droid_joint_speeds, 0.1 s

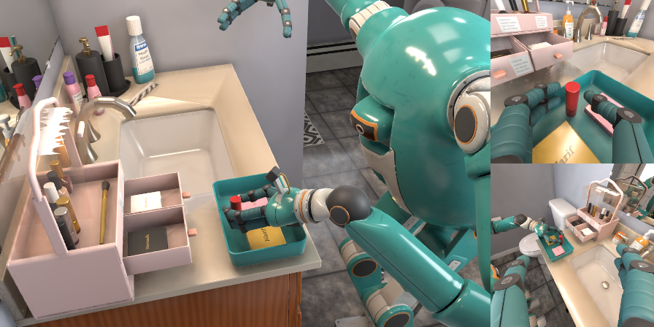R joints -5 101 64 135 124 -46 86, 371 -160 313, 49 73 -49, 85 -51 9, 126, tips 0 -75 146, 12 74 147, -12 74 147. L joints 26 51 -9 137 -133 48 -79, 479 131 60, 68 -63 -38, -68 -73 -1, 34, tips 0 26 145, 12 -25 147, -12 -25 147. Torso joints 421. Camera 573 783 642, -14 -80 -59, -98 20 -5

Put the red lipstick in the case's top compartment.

[0.00, 0.00, 0.00, 0.00, 0.00, 0.00, 0.01, 0.00, 0.000, 0.000, 0.000, 0.000, 0.000, 0.000, 0.000, 0.000, 0.000, -0.01, 0.00, 0.01, 0.00, 0.00, 0.00, 0.00, 0.75, 0.000, -0.033, 0.006, 0.000, 0.032, -0.001, 0.000, 0.032, -0.001, 0.000]
